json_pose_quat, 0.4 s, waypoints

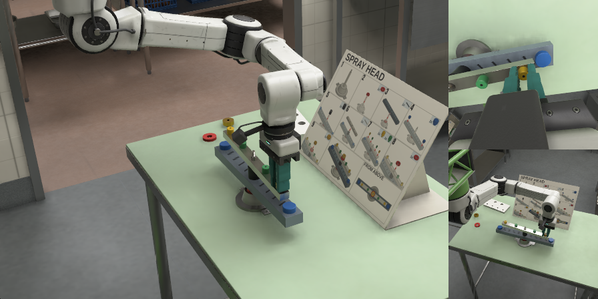R 618 -349 119, 0 1 -100, 0 -100 -1, 17. Base. Camera -1 -1540 935, 34 81 -47, 91 -41 -6
{"arm": {"position": [0.618, -0.349, 0.119], "rotation": [0.004, -1.000, 0.001, 0.000], "gripper": 0.017}, "base": [0.000, 0.000, 0.000]}

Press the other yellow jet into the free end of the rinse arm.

{"arm": {"position": [0.618, -0.349, 0.127], "rotation": [0.000, -1.000, 0.001, 0.000], "gripper": 0.008}}
